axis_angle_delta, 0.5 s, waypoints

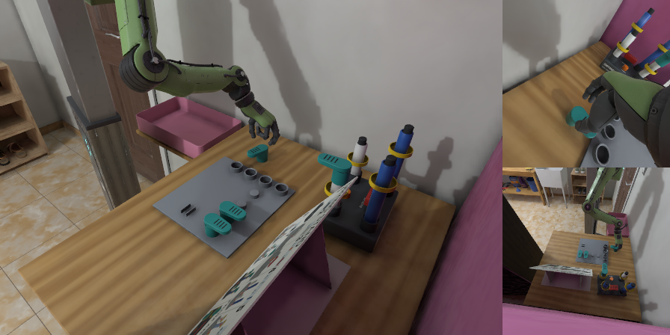R 306 -416 90, 5 9 -99, 46 -88 -6, 49, tips 15 15 124, 24 79 125, 6 79 125, -10 40 66. Base. Camera -264 -1119 662, 47 63 -61, 80 -60 0

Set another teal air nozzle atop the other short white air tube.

position: 0.0 -0.1 -3.8; rotation: 0.94 0.15 -0.31 2.0; gripper: 4.9; thumb: 0.0 0.0 0.0; index: 0.0 0.0 0.0; middle: 0.0 0.0 0.0; ring: 0.0 0.0 0.0
base: 0.0 0.0 0.0
